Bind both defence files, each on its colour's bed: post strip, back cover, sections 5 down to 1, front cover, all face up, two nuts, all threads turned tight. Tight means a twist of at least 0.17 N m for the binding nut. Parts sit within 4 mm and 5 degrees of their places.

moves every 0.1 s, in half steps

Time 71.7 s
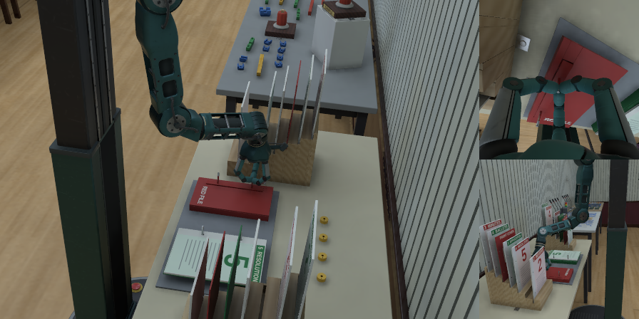C535 R529777618497600491478491403001t500490635i508504636m494504635e470697578

R496508495i480484477m518489484
R495502493i480484477m518489484
R496492495496500500500i480484477m517489484
R496476500489500494500i480484476m518489483
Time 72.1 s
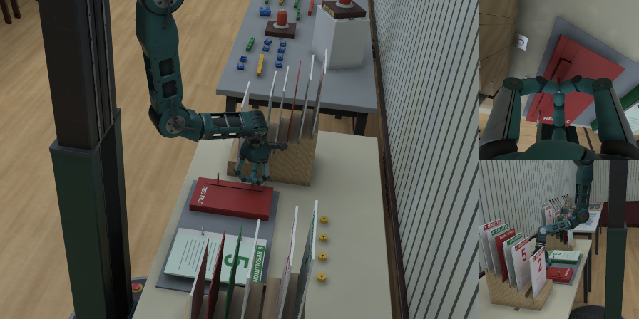C535 R528776617498599488478488403000t500491635i508504636m494504636e470698578

R497468503482500487500i480484476m518489483
R497470503480502486500i480484476m518489483
R499480503483502489500i480484475m518489483
Ri480484475m518489483
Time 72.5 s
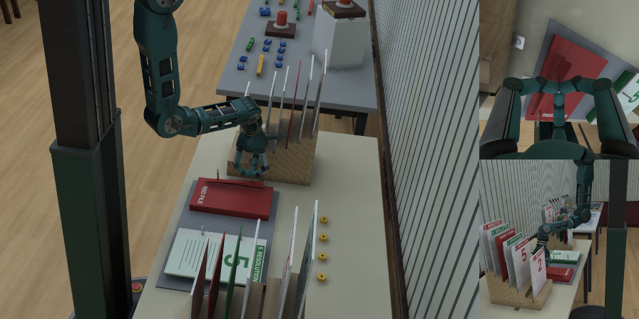C535 R528771617506597476475478406000t500491635i508504636m494504636e467698577

Ri480484475m518489483
Ri480484475m517489483
Ri480484475m517489483
R498500501501498497500i480484475m517489483
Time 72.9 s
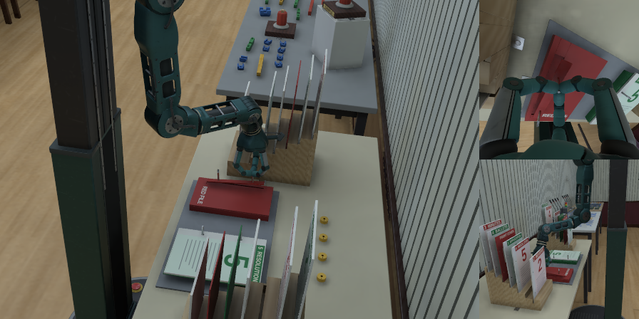C535 R528771617506597476476478405000t500491635i508504636m494504636e467698577

R500502500505496496500i480484475m517489483
R500506500505496496500i480484475m517489483
R500510500504498499500i480484475m517489483
R500512500501500502500i480484475m517489483
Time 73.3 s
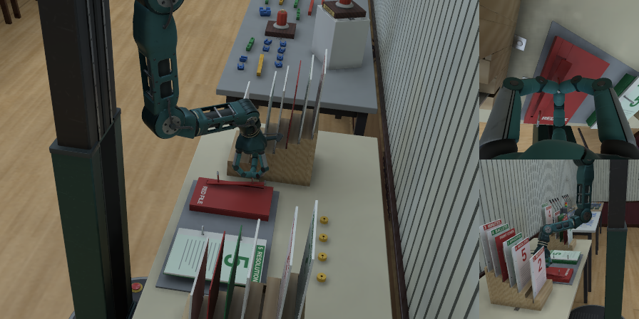C535 R528772617508597479477481404000t500491635i508504636m494504636e466698576

R502510499501504504500i480484475m517489483
R502508499501506504500i480484475m517489483
R500510500501508504500i480484475m517489483
R498512501500506506500i480484475m517489483
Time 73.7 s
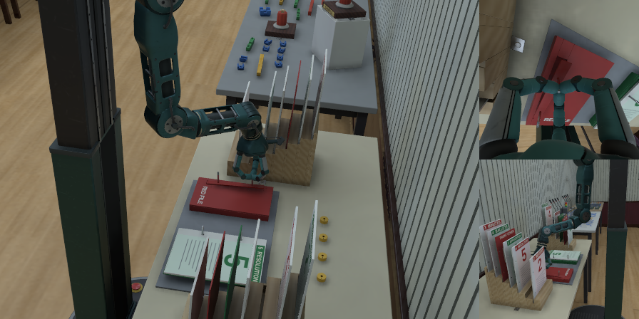C535 R528774617505598479473481405000t500491635i508504636m494504636e467698577

R498512501501502508500i480484475m517489483
R500512500501500508500i480484475m517489483
R500510500501498508500i480484475m517489483
R499508503502496506500i480484475m517489483
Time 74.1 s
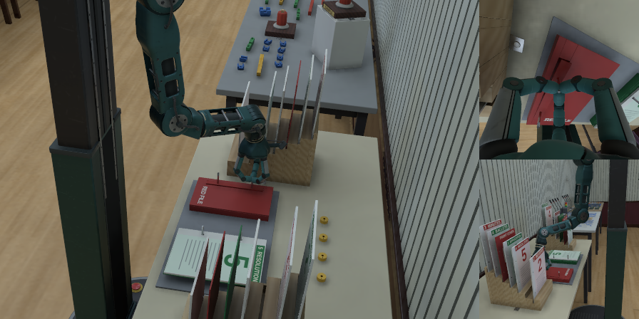C535 R528777617499598480475481405000t500491635i508504636m494504636e470697579

R500506504503494503500i480484475m517489483
R498504505507494502500i480484475m517489483
R497502503511494500500i480484475m517489483
R497502499515496499500i480484475m517489483
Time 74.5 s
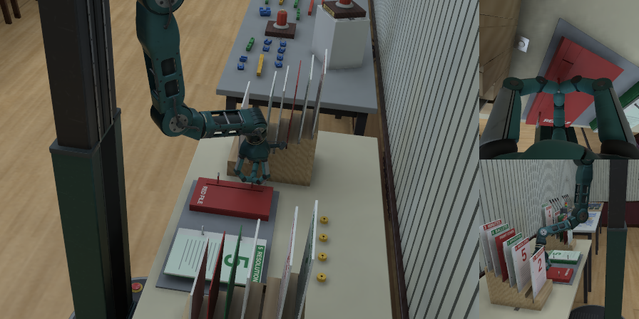C535 R529777618499599486479486403000t500491635i508504636m494504636e471697579

R498504494519498499500i480484475m517489483
R500506494515500501500i480484475
R499504498508500499500i480484475
Ri480484475
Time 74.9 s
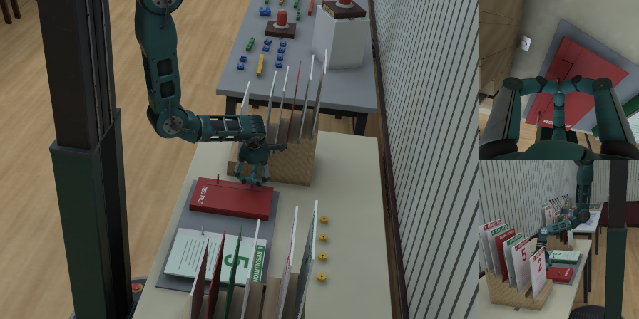C535 R529778617500600495479495402000t500491635i508504636m494504636e469698577

Ri480484475
Ri480484475
R500504500t500508495i488491489m510494493
Rt500500501i499500500m501500500
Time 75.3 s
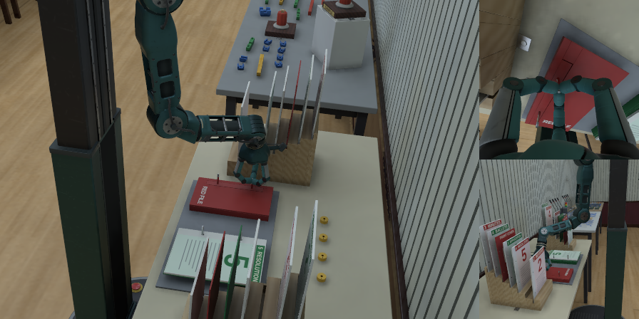C535 R529778617500600495479495402001t500490635i508504636m494504636e468698577

Rt500499500i501500500m499500500
Rt500498500i501501500m498501500
Rt500497500i502501500m498501500
Rt500497500i502501500m498501500
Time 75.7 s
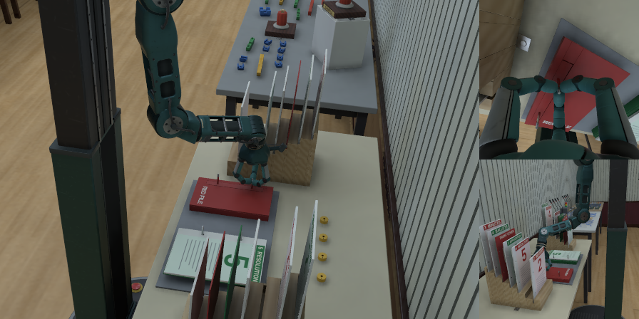C535 R528778617500600495480495402005t500488636i510506636m492505636e468698577

Rt500491500i508505500m491505500
Rt500489501i511506500m488507501
Rt500492501i509505500
hold
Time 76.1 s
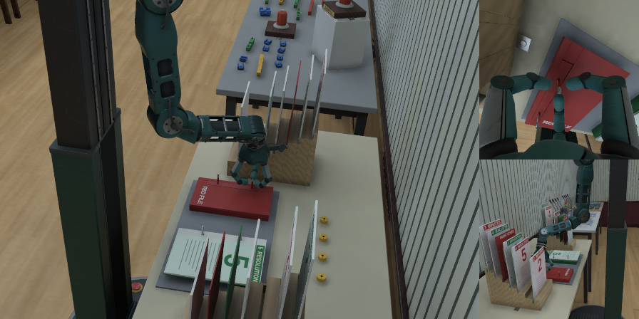C535 R528778617500600494480495402028t500478637i519511636m481511637e469698577

Rt500499500m498501500
hold
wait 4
R500490500
R500470500
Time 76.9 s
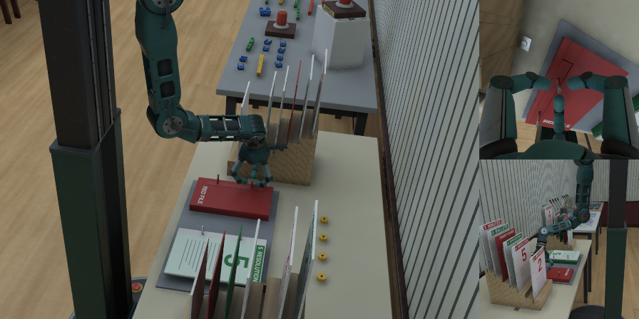C535 R529777617500600495480495402029t500477636i520512637m480511637e468698577

R499450492500502500500
R500436477501506502500
R500426455503514501500
R501416431506520500500
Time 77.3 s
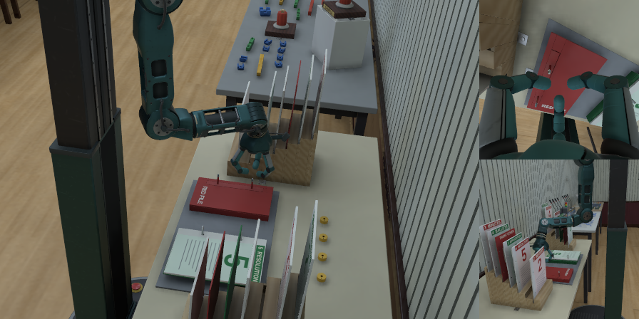C535 R529762611499600496473496404029t500477636i520512637m480511637e463698575

R499416413506526500500
R498420400506530500500
R498426394506534498500
R497430390505534496500
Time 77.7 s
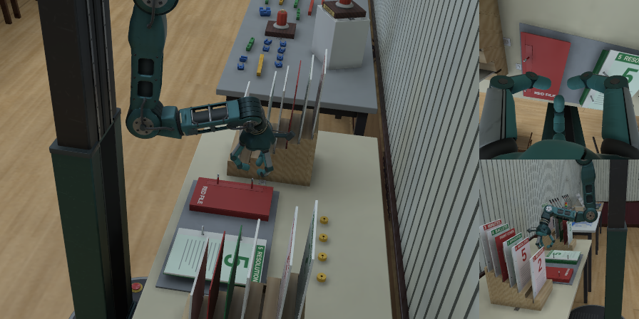C535 R528746590501600502452503412029t500477636i520512637m480511637e455697575

R494436389503536497500
R493440385503536497500
R490442384502536495500
R489442382502536493500
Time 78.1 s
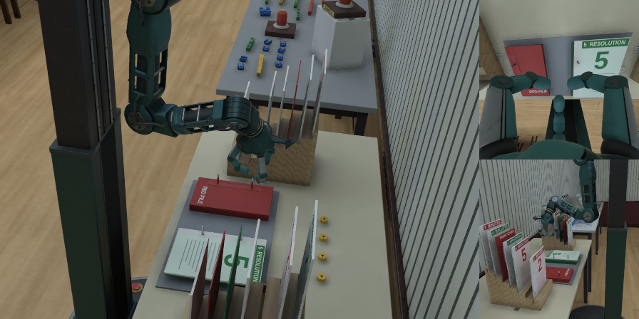C535 R526733567506600505432508427029t500477636i520512637m480511637e455697579

R489444382503536492500
R487446381503536490500
R484448380503536490500
R480450379503536490500
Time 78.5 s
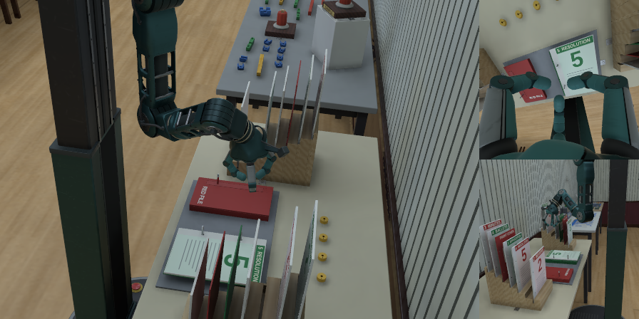C535 R523721542515599506416515448029t500477636i520512637m480511637e463698576

R480452379502534489500
R478454380501534487500
R473454380501534487500
R471456380503534486500
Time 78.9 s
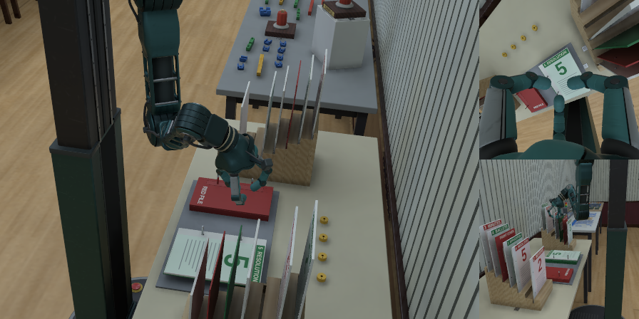C535 R519711517525597503408525470029t500477636i520512637m480511637e469697564

R470460381503534486500
R467462380503534486500
R465468381504534483500
R464478379504534481500
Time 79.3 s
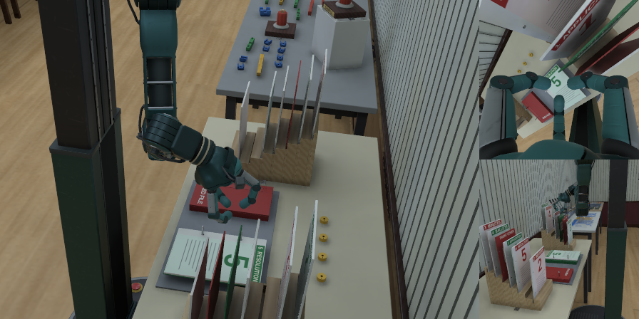C535 R512704492537593499407537494029t500477636i520512637m480511637e468693548

R464498388504532483500
R466526404503528486500
R475546435503520490500
R488554468500510496500
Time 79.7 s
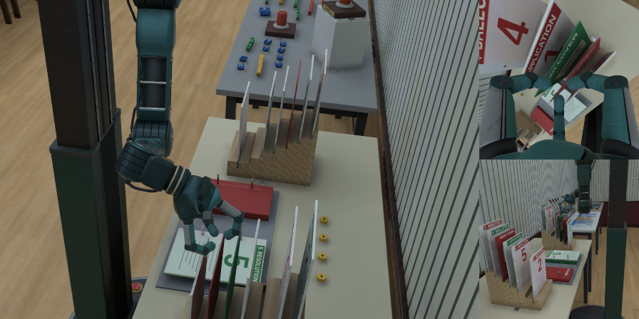C535 R506710474545589495412545512029t500477636i520512637m480511637e464690540

R497544493497504499500
hold
hold
R503500501
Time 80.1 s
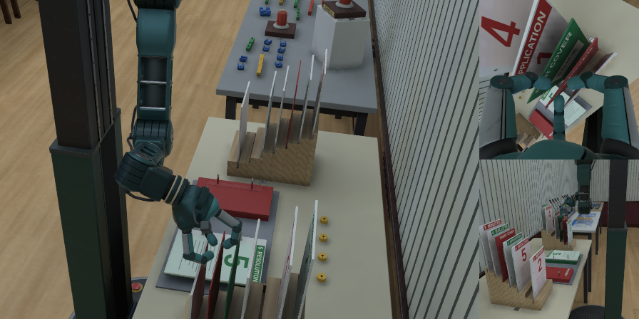C535 R506714473545589494412546512029t500477636i520512637m480511637e464691542

hold
Rt500508506
R500500500
hold
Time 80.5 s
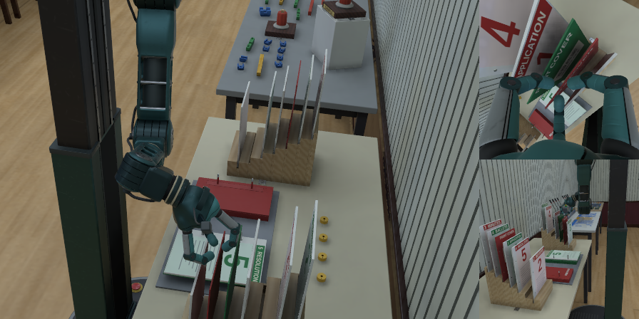C535 R506714473545589494412546512025t500483642i520512637m480511637e464691542

Rt500502503
hold
Rt500499502
Rt500499501
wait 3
R498518501
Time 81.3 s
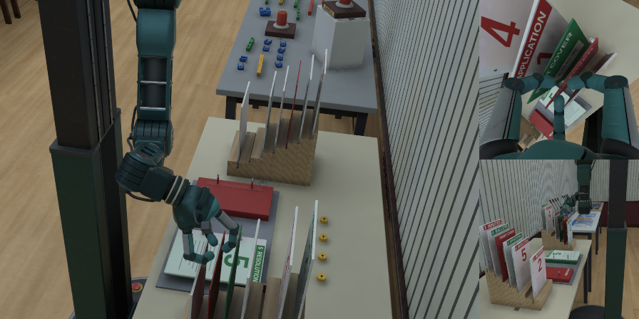C535 R506714473545589493412546512025t500483645i520512637m480511637e464691542

R496538501
R497546503
R498542501
R498532501t500500499
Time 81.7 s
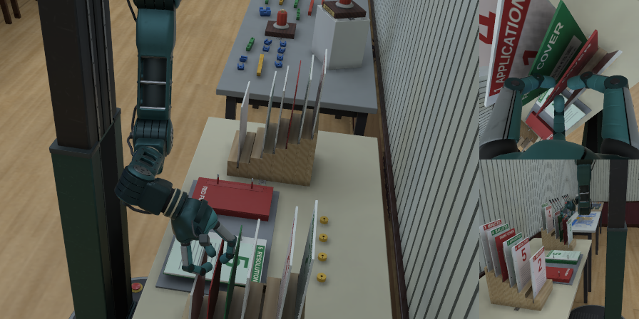C535 R505723474545589494412546512025t500484644i520512637m480511637e464692544

R500522500t500499497
Rt500497498
Rt500496498
Rt500497498
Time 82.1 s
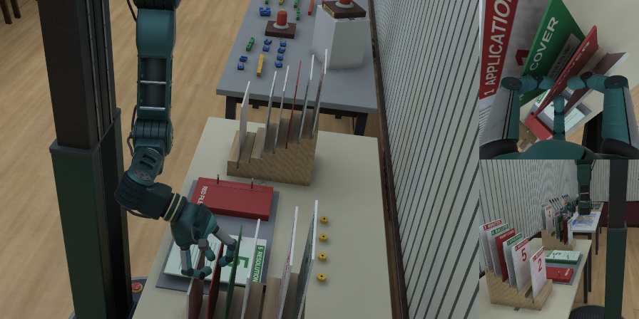C535 R505725474545589494412546512026t500483641i520512637m480511637e464692545

R502500499t500499497
Rt500502497
Rt500512501
Rt500510505
Rt500508504
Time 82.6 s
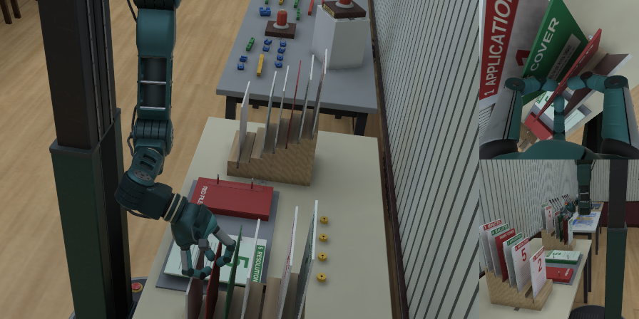C535 R505725474545589494412546512020t500491641i520512637m480511637e464692545

Rt500504502
Rt500505500
Rt500506501
Rt500507500
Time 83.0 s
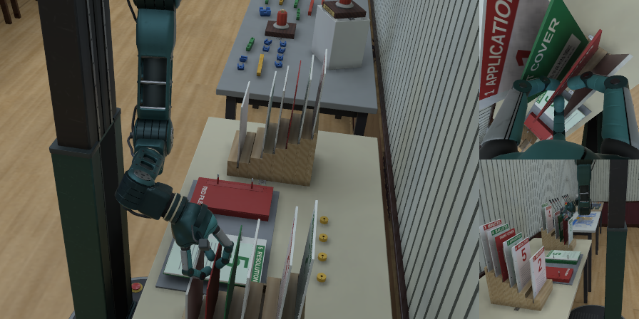C535 R505725474545589494412546512019t500494645i520512637m480512637e464692545

hold
hold
Ri500501501m500501501
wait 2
R504480499
R507454497
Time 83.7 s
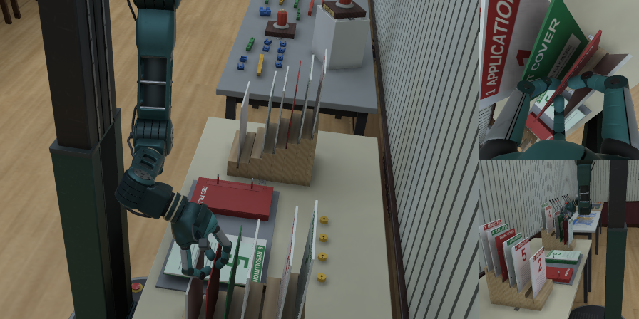C535 R505724474545589494412545512019t500495647i521512637m479512637e464692544

R512432498
R512420504
R513412523
R512412549
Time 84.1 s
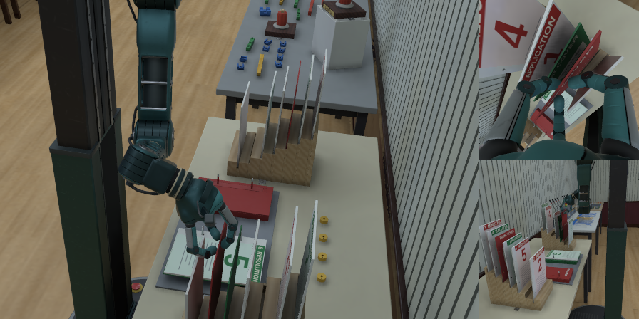C535 R508708475545589493412545512019t500495647i521512637m479512638e465691541

R516436586
R518464615
R518488630
R516498633
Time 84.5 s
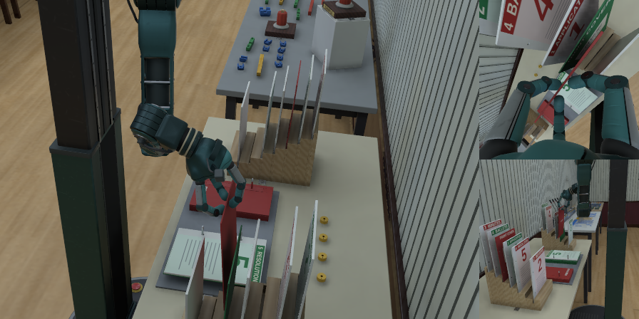C535 R511698496545589493412545512019t500496646i521512638m479512638e466695555

R516502633
R521504627502498499500
R543514612498480505500
R568524594494456513500
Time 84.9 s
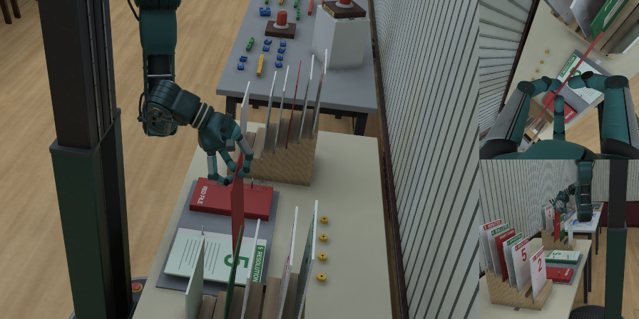C535 R517700523544590494411544507019t500496647i521512638m479512638e464698577

R589528571489440521500
R599530552481434524500
R601530541473432525500
R599530539469432527500
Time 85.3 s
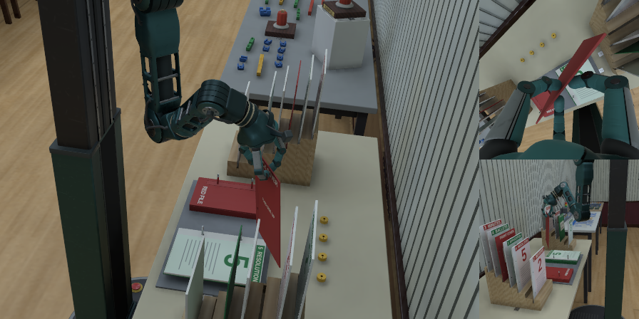C535 R535706536529596499411526462019t500496646i521512638m479512638e470697569

R596532538468434527500
R592534538467434525500
R582540535464432524500
R572544532461432521500
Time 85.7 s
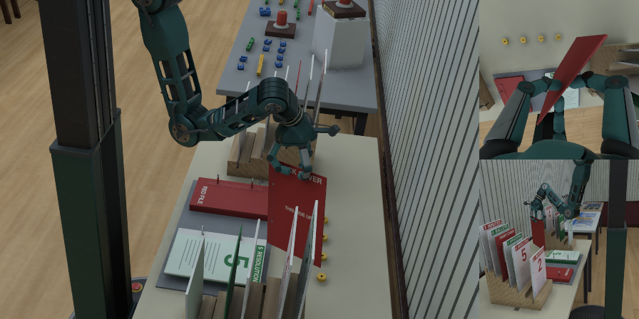C535 R553714543513598484438495422019t500496646i521512638m479512638e486694563

R558550534461432517500
R544550532462432512500
R530546529462432508500
R521540526464430501500
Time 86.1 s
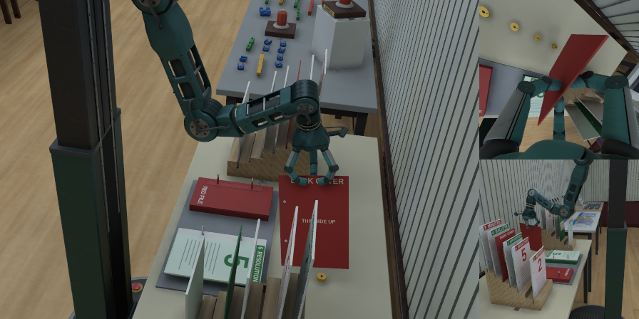C535 R564724549516592463483466407019t500496646i522512638m479512638e493692568

R510534520469428497500
R501528515473426495500
R496522512478424493500
R494518511484430491500
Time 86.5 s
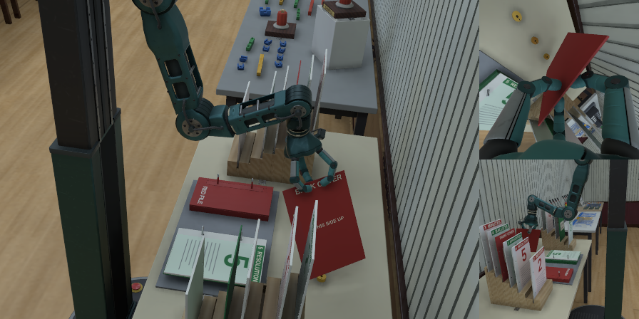C535 R565731553540583460530447420019t500496646i522512638m479512638e486695571

R494510507491456493500
R497504503497482497500
hold
hold
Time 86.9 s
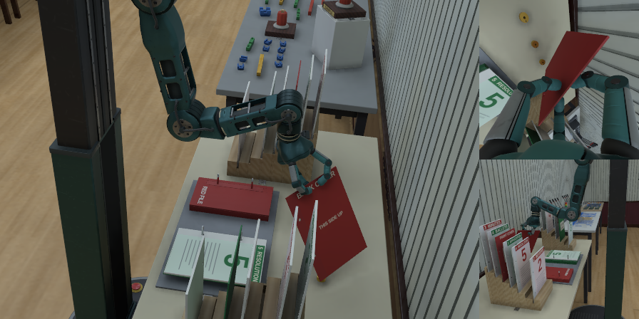C535 R565732554550580466543443430019t500496646i522513638m479512638e482696572

hold
R500498500
hold
R500496500
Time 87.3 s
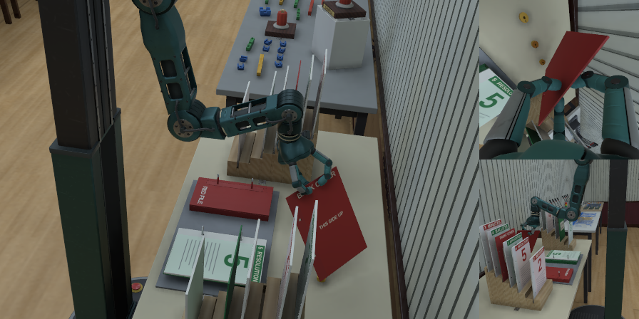C535 R565732554549580466543444430019t500496646i522513638m479512638e482696572

hold
hold
hold
R492506501494470496500
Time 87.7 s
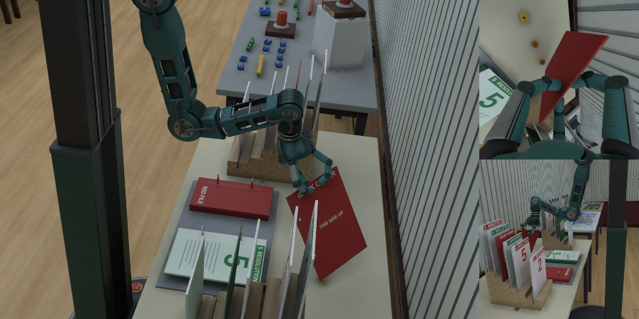C535 R565732554549580466543444430019t500496646i522513638m479512638e482696572

R484512504492440490500
R479514506492426490500
R481512505494428489500
R482510505496428489500
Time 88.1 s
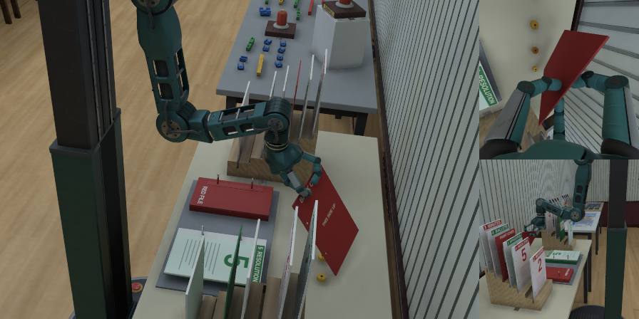C535 R562734555565575490566437459019t500496646i522513638m479512638e475697572

R484508504498428488500
R482508505498426488500
R481508507499426487500
R481506507501426487500
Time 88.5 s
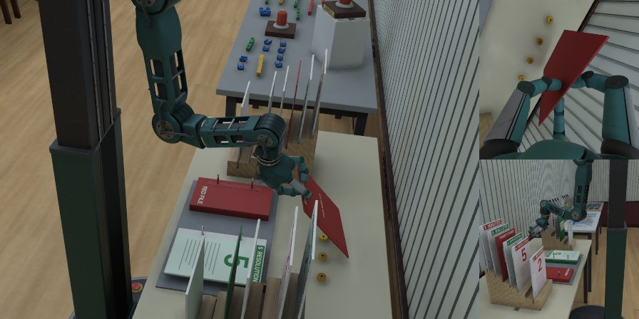C535 R558736557568569525572431497019t500496646i522513638m479512638e473697570

R483504506501426487500
R484502508503426486500
R487500511503424486500
R486500514505422485500
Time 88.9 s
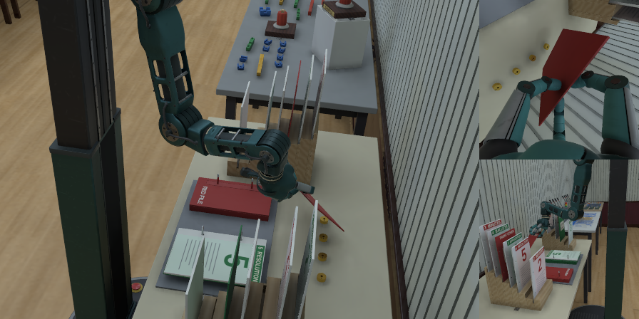C535 R554736560551562560557424531020t500496646i522513638m479512638e479696565

R485498516505422485500
R484496521508422486500
R485494523508422486500
R486494525506422489500
